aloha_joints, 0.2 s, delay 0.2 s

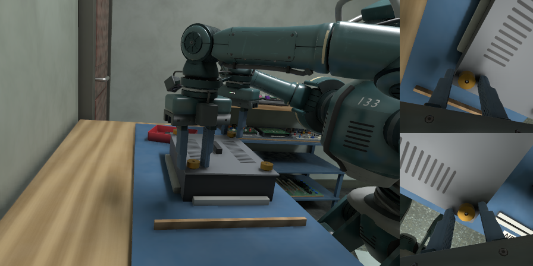R joints 107 34 -84 110 -71 99 -146, 383 -100 89, -1 0 -100, 70 -72 0, 36. L joints 118 23 -112 74 -62 89 149, 534 135 87, -1 0 -100, -97 -24 1, 37. Torso joints 250. Base. Camera 648 643 272, -22 -94 -24, -97 20 10
[2.060, 0.405, -1.956, 1.285, -1.087, 1.547, 2.601, 0.34, 1.861, 0.592, -1.470, 1.921, -1.244, 1.731, -2.545, 0.33, 0.250, 0.000, 0.000, 0.000]

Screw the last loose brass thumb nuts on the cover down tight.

[2.088, 0.399, -2.000, 1.289, -1.052, 1.522, 2.987, 0.00, 1.838, 0.588, -1.440, 1.922, -1.258, 1.756, -2.934, 0.00, 0.249, 0.000, 0.000, 0.000]
